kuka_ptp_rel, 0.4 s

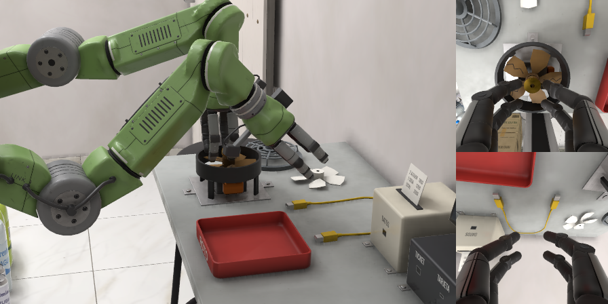R joints -4 15 31 89 36 -110 -54, 685 -151 122, 69 6 -73, -8 100 0, 36, tips 18 -26 147, 18 26 146, -18 26 146, -18 -26 147. L joints -19 20 75 15 124 142 -131, 578 30 84, 0 0 -100, -8 -100 0, 31, tips 18 24 147, 18 -23 147, -18 -24 146, -18 24 146. Torso joints 648. Base. Camera 211 -1291 609, 26 90 -36, 96 -28 0

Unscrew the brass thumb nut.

R: PTP_REL {A1 0.01, A2 -0.09, A3 -0.13, A4 0.02, A5 -0.13, A6 0.28, A7 -0.15}
R: GRIP(36.6)
L: PTP_REL {A1 0.44, A2 -0.21, A3 0.99, A4 -1.31, A5 0.84, A6 -1.10, A7 -13.37}
L: GRIP(31.3)
SET_torso({t1 1.4})
